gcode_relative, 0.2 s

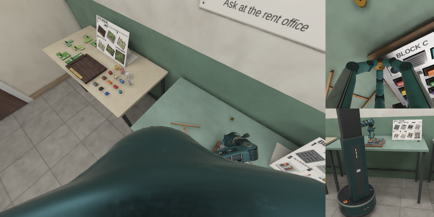R 196 -424 910, 0 1 -100, -96 27 0, 17, tips 0 -14 151, 14 8 152, -17 10 152. Base. Head -7 62. Camera 94 -9 1707, 47 -5 -88, -12 -99 0

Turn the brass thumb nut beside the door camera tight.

G91 G1 X0.0 Y-0.1 Z-0.3 A0.0 B0.0 C0.0 S25.4
M100 (index) -0.2 0.9 0.9
